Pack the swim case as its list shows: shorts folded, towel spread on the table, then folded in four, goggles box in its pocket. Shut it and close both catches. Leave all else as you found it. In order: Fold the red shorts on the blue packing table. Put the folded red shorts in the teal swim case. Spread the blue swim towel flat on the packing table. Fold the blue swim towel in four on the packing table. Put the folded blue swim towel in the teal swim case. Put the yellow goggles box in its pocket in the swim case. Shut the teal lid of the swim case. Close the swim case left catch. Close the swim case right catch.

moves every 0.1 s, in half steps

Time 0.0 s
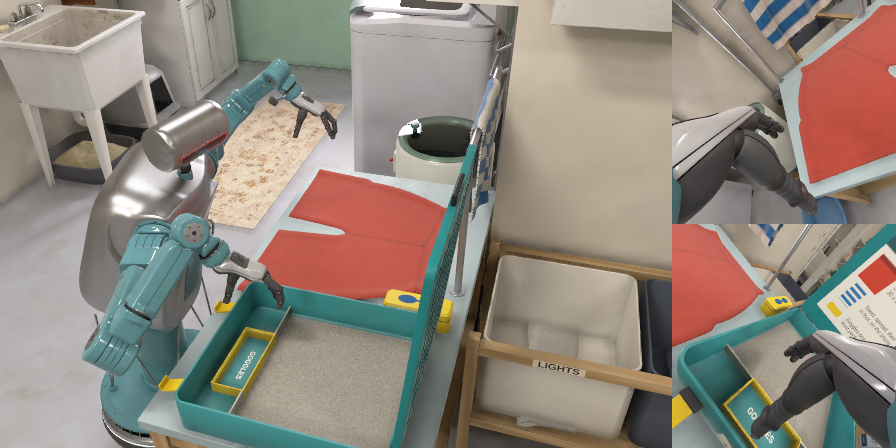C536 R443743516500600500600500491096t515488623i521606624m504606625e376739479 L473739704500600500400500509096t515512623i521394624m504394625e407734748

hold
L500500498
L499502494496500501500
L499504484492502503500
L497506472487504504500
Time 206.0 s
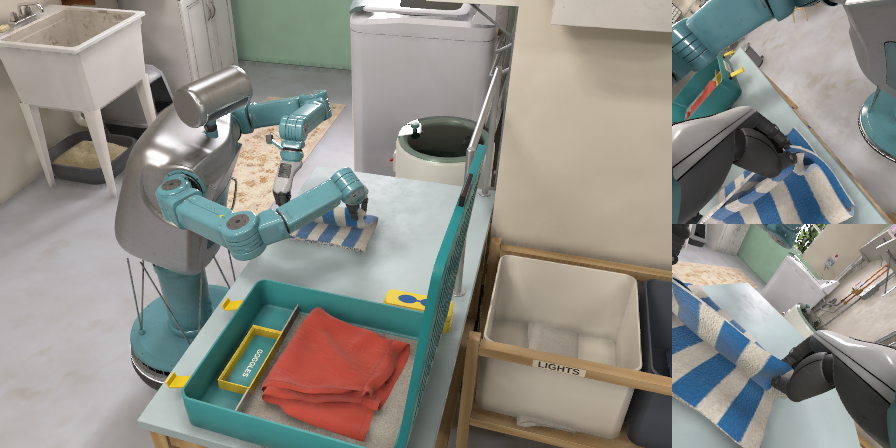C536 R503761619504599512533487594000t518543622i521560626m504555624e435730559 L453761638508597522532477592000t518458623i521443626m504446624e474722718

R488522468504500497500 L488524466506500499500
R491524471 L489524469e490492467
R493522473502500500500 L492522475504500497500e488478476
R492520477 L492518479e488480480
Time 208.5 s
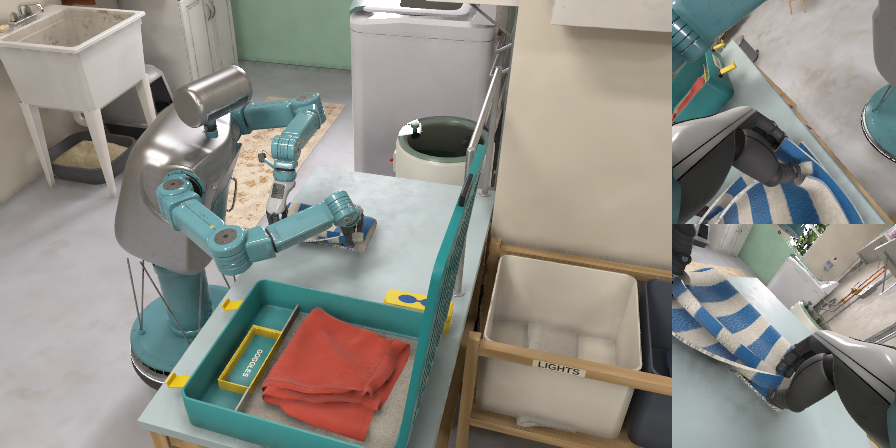C536 R499768607505599513532486594029t515525625i521568625m504569625e427736552 L450768626509596526531472591026t515473625i521433626m504433625e470719705

R493492481496500503500t501499500i500502500m500502500 L492492479t500501500i500499500m500499500
R493488485496500503500t501496500i500505500m500504500 L493490483t500506500i500494500m500494500e489486484
R496486490494502501500t500498500i500502500m500501500 L496488489t500501500i500499500m500499500e488476490
R499484496492510503500t500495500i500504500m500504500 L499482494496496501500t500506500i500494500m500494500
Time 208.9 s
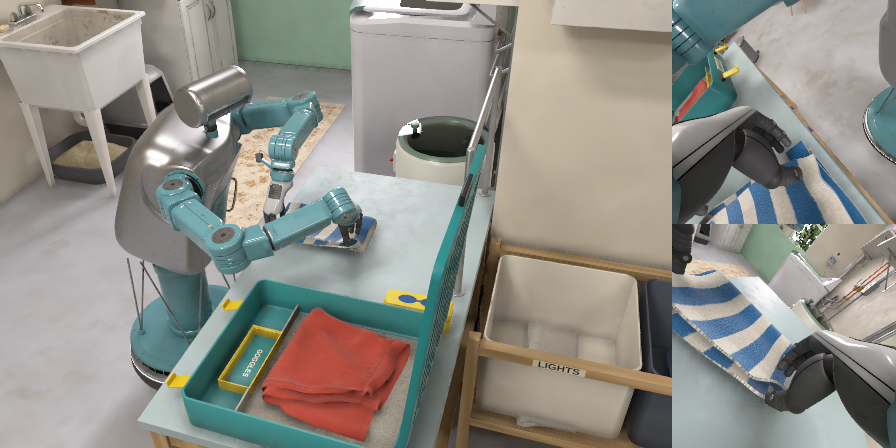C536 R498766604504599510533489594036t515521625i521573625m504572625e426734552 L448766623510596526531473591034t515477625i521429626m504428626e467717701

R500478500492518503500t500498500i500502500m500502500 L502476500490494502500t501501500i500499500m500499500
R503472504492522503500t500495500i500505500m500505500e496470501 L503472504487492504500t501506500i500494500m500494500e507480527
R505464505490524504500t500498500i500502500m500502500 L501466504487492504500t500502500i500499500m500499500e500470526
R504458510491524506500t500494500i500505500m500506500 L501458504488492502500t500507500i500494500m500494500e498470525
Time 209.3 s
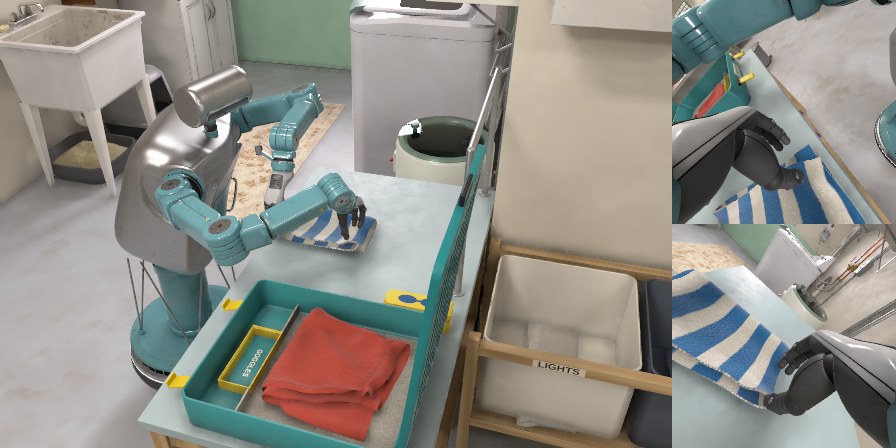C536 R499759605502600503548496587044t515517625i521576625m504576625e426728552 L448759623506598518526481595043t515482625i521424626m504424626e468712706

R504458511493522505500i500504500m500504500 L501458504488494502500e496468525
R505474507494514503500 L501474504492496501500
R502490502498506500500 Li500498500
L500500500
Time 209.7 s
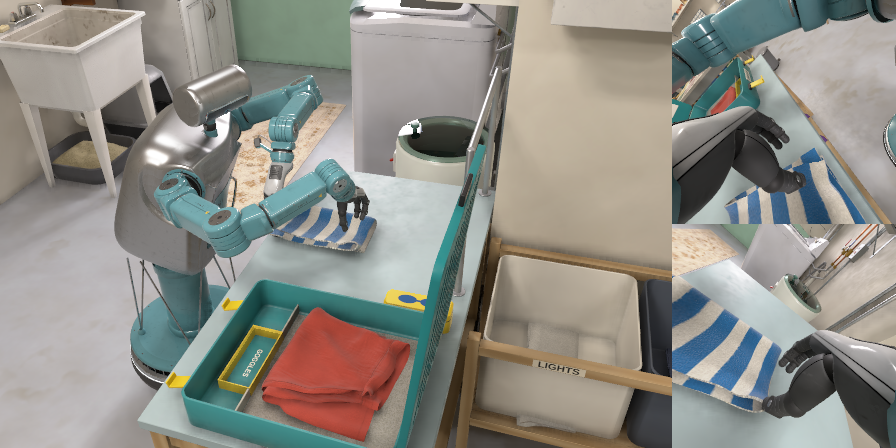C536 R499754606500600500556500583052t515513625i521580625m504580625e426724554 L448754623505599513524486596051t515486625i521420626m504420626e467708710

hold
hold
hold
R499502508500498500500t500498500i500502500m500502500 L505494517498496500500t500499500i500501500m500501500
R499500516498496500500 L511486539496492503500
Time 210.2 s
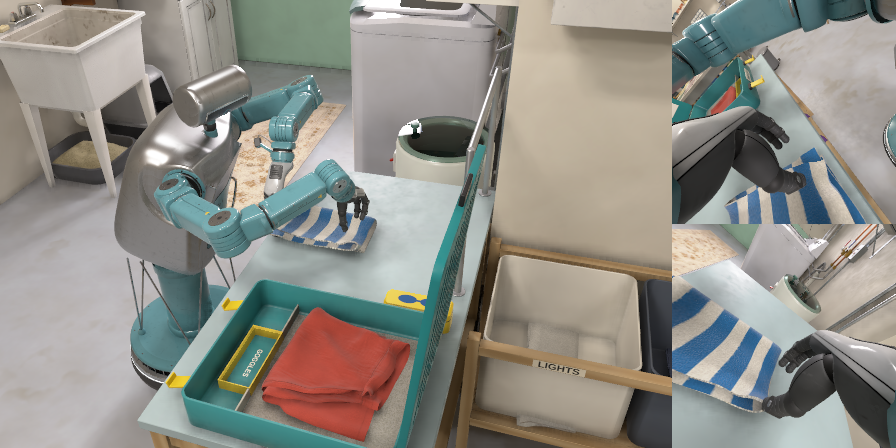C536 R499755606500600500556500583052t515513625i521580625m504580625e426724554 L449754624505599513523486596052t515486625i521420626m504420626e468708711

R496500525498494500500 L516478556494490503500
R494500525498494500500 L517476564494488501500e509488576
R495500527496494501500 L520474570494486501500e504486584
R495500529496492503500 L521472575492484503500e501490589
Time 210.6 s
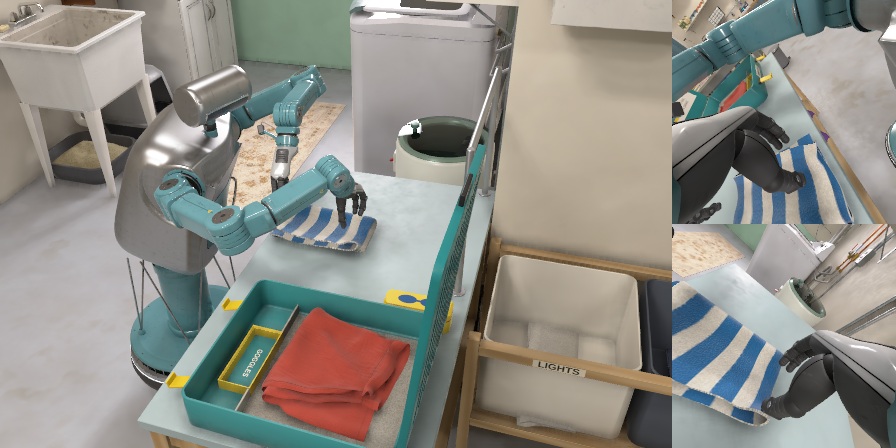C536 R498754611500600498552501585055t515512625i521582625m504582625e429723555 L452749637503600508515491599050t515486625i521421626m504421626e470705727

R494500534496492503500 L524470579492484503500e496494596
R492500534496492501500 L524468581492484501500
R490502534496492501500 L526470583492482501500
R490500536498492502500 L529468584492478503500
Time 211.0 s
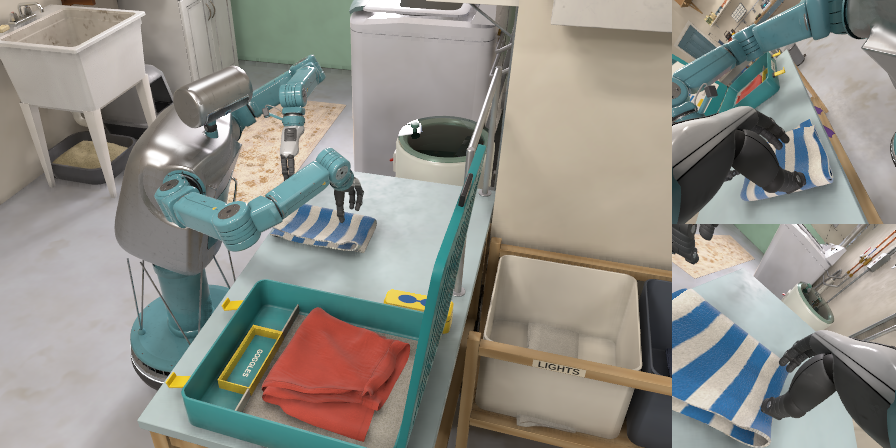C536 R497755618499600495547505588055t515512625i521582625m504582625e432722558 L457743654501600502502498600050t515486625i521421626m504421626e468705748

R486500537496492503500 L529468584496472503500
R486504537496492503500 L528468582500466500500e462492586
R486506535496494503500 L528470580500464500500e458490574
R486506535496494501500 L530470580500464500500e457494568
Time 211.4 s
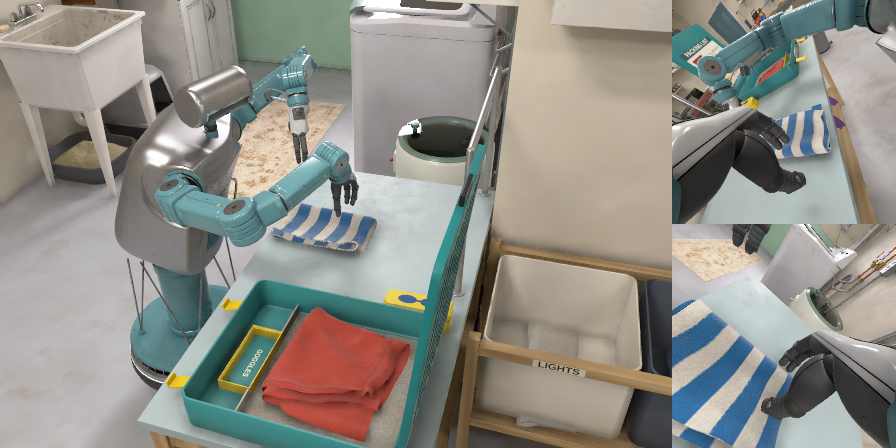C536 R494755626497600493542508591055t515512625i521582625m504582625e435721561 L463736672500600499479501598050t515486625i521421626m504421626e461705766

R486508535496494501500 L530472578502464500500
R483510533498494502500 L529472574502466500500
R483512531498494502500 L528474568500466500500
R483512529496494503500 L527474564500468500500
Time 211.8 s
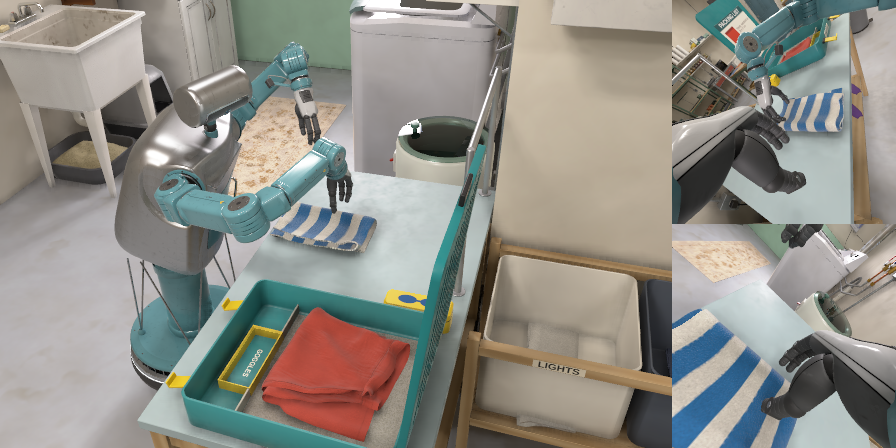C536 R490757633497599491538510592055t515512625i521582625m504582625e437721564 L469730687500600499455501589050t515486625i521421626m504421626e453706778

R483512529496494503500 L525476561502470500500
R484512527498496500500e506492509 L524478555502472500500
R484512523498496500500 L523482549500474500500e485510519
R485510521498496502500 L522484543500476500500e489510516
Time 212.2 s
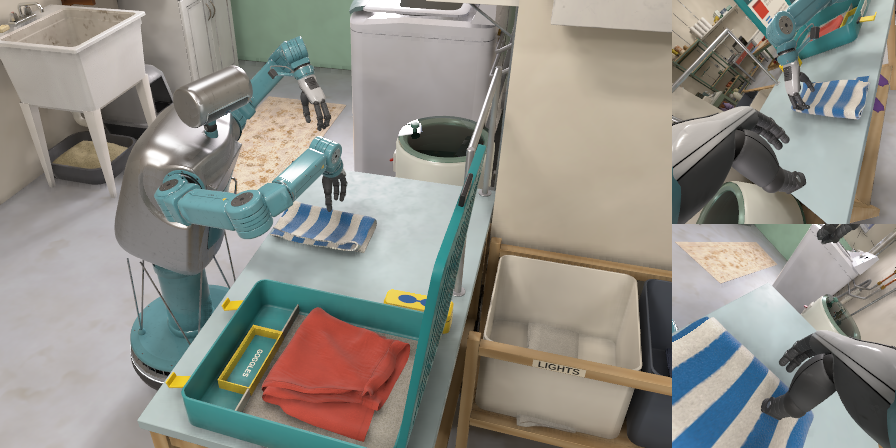C536 R487760638496599488534513593055t515512625i521582625m504582625e438719566 L474725699500600499437500578050t515486625i521421626m504421626e448708784

R487508518498496502500 L518488535500478500500
R488508514 L515488528502482500500
R493506507500498500500 L509492517
L503498506
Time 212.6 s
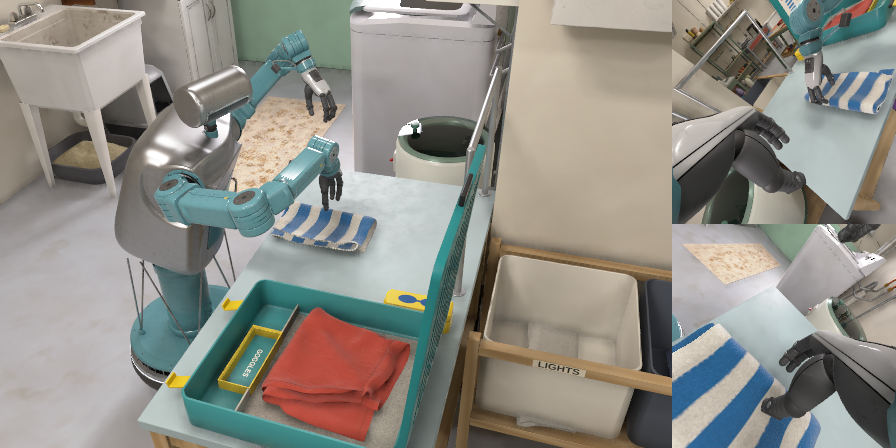C536 R484761641496599487532514594055t515512625i521582625m504582625e439719567 L478723706500600500428500569050t515486625i521421626m504421626e446708786

R500500500 L500502500500500500500
hold
L500500500
hold
R500502500
R500508500
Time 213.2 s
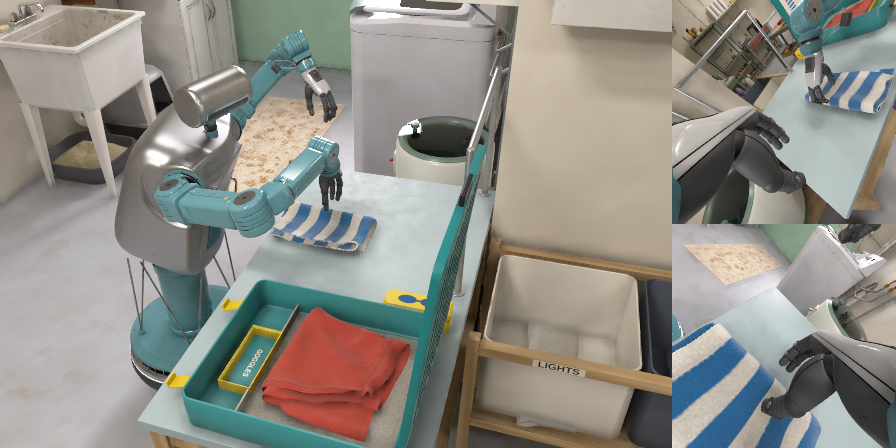C536 R484761642496599487532513594055t515512625i521582625m504582625e439720567 L478723706500600500428500569050t515486625i521421626m504421626e446708786

R500518500
R500526500498500500500
R500530500
R500532500
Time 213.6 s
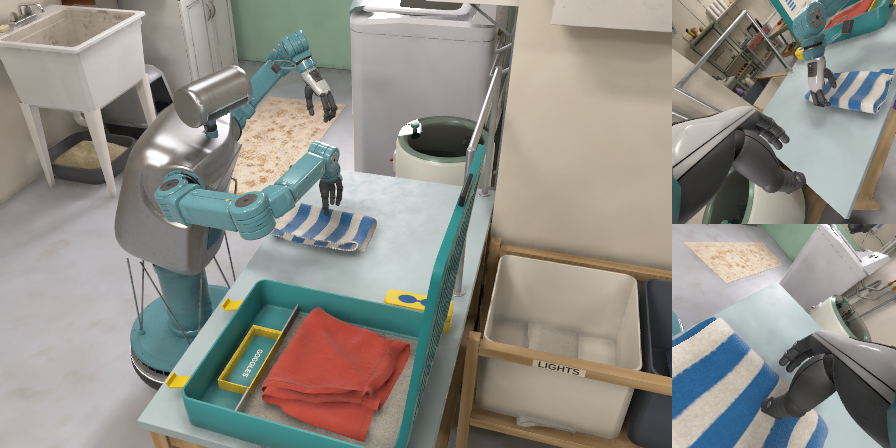C536 R484766642495599486532514594055t515512625i521582625m504582625e440722567 L478723706500600500428500569050t515486625i521421626m504421626e446708786

R500532500
R500528500
R498522500
R498512500
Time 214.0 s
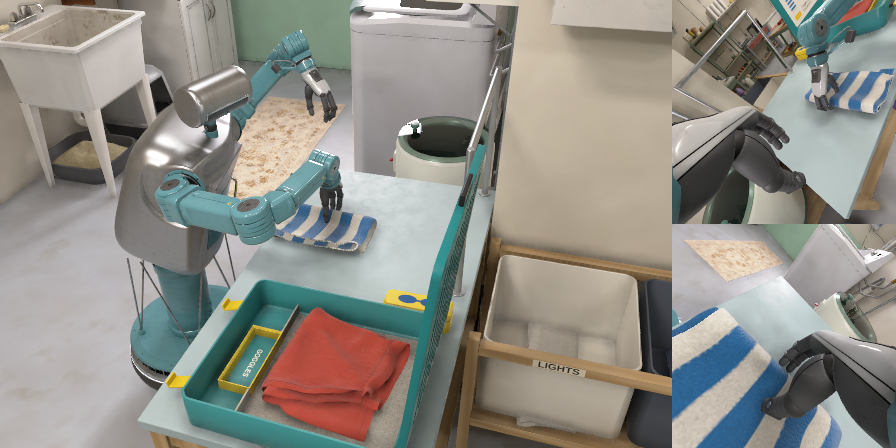C536 R484772642495599486532514594055t515512625i521582625m504582625e440725566 L478723706500600500428500569050t515486625i521421626m504421626e446708786

R500504500
hold
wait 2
R500504500
R500506500t501500500
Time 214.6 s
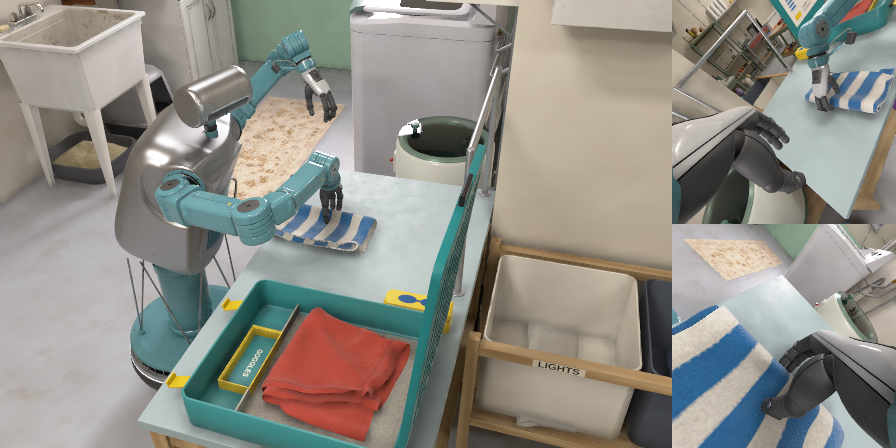C536 R484773642496599486532514594056t515512624i521582625m504582625e440725566 L478723706500600500428500569050t515486625i521421626m504421626e446708786

R500506500
R500506500t501503500i500497500m500497500
R500504498t501506500i500496500m500498500
R499504496t500502500i500498500m500498500
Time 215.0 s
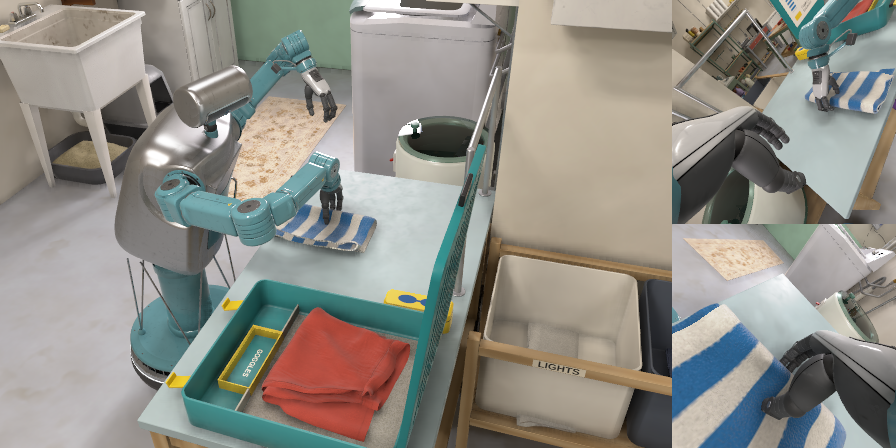C536 R484774641495599486532515594052t515513625i521579625m504580625e440725566 L478723706500600500428500569050t515486625i521421626m504421626e446708786

R497504494t500505500i500496500m500496500
R497504494t500508499i500495499
R499502494t500501500i500498500m500498500
R499504494t500504500i500495500m500495500
